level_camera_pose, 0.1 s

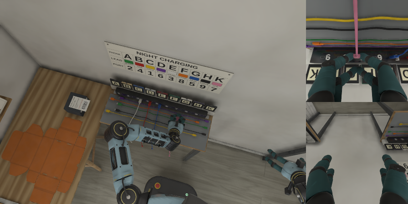R 553 998 93, 16 82 55, -96 0 28, 112, tips 19 -66 131, 19 66 131, -19 66 131, -19 -66 131. L 142 1309 363, 22 61 76, -96 0 27, 9, tips 19 12 130, 19 -13 130, -19 -5 130, -19 5 130. Base. Camera 2227, 0 94 33, 100 0 0
R638749273516582555404500528112t500500500i500500500m500500500r500500500 L535827341522561576404500527009t500500500i500500500m500500500r500500500 B500500500

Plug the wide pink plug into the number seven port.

L537831344524553581404500528000t500477488i500536476m500531477r500469477
